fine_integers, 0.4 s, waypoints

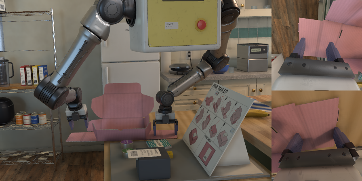R 326 -85 15, 0 0 -100, -29 -96 0, 93. L 452 323 63, 30 -16 -94, -31 -95 7, 64. Base. Camera -1168 486 506, 95 -27 -17, -28 -96 -3
32566,-8514,1480,31073,-4598,-4,9334,45179,32304,6283,29484,-4447,4895,6360,0,0,0

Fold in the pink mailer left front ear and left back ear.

32538,-8418,886,31080,-4551,-21,9389,57429,29306,6692,27514,-4757,5004,6360,-16,-59,-2
